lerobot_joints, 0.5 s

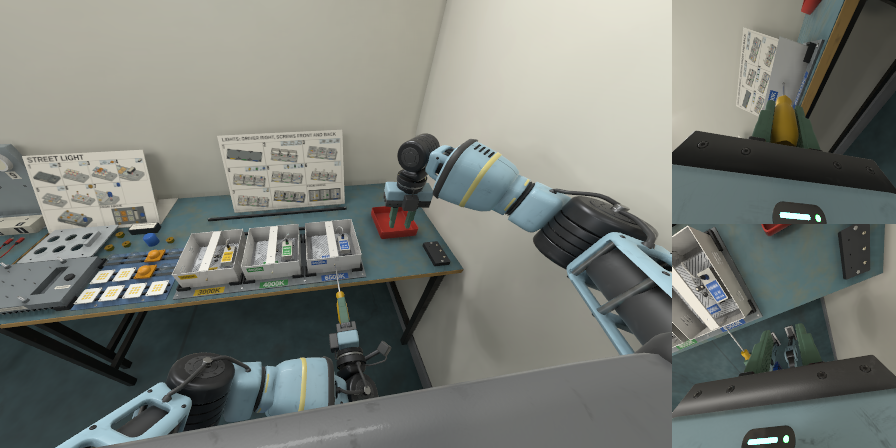R joints 88 36 -74 75 79 -96 47, 557 -257 214, -1 1 -100, -16 -99 -1, 33. L joints 52 -4 -112 72 -43 -96 -151, 424 -73 45, 100 -1 0, 0 -6 -100, 25. Torso joints 506. Base. Head -8 42. Camera 113 -12 638, 74 -10 -67, -14 -99 0
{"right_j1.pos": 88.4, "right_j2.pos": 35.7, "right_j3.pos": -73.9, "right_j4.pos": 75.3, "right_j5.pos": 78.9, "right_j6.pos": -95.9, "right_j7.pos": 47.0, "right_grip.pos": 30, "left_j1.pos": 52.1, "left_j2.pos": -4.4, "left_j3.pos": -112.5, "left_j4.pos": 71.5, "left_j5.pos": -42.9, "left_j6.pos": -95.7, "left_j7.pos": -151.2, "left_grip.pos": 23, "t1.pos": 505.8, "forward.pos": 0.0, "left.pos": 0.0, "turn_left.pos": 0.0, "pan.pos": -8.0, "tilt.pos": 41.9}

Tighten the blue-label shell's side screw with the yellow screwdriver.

{"right_j1.pos": 88.1, "right_j2.pos": 35.6, "right_j3.pos": -74.1, "right_j4.pos": 75.0, "right_j5.pos": 78.9, "right_j6.pos": -95.7, "right_j7.pos": 46.8, "right_grip.pos": 30, "left_j1.pos": 44.3, "left_j2.pos": -2.2, "left_j3.pos": -103.4, "left_j4.pos": 72.8, "left_j5.pos": -53.5, "left_j6.pos": -92.0, "left_j7.pos": -98.7, "left_grip.pos": 0, "t1.pos": 507.1, "forward.pos": -0.2, "left.pos": 0.1, "turn_left.pos": 0.0, "pan.pos": -8.1, "tilt.pos": 41.8}
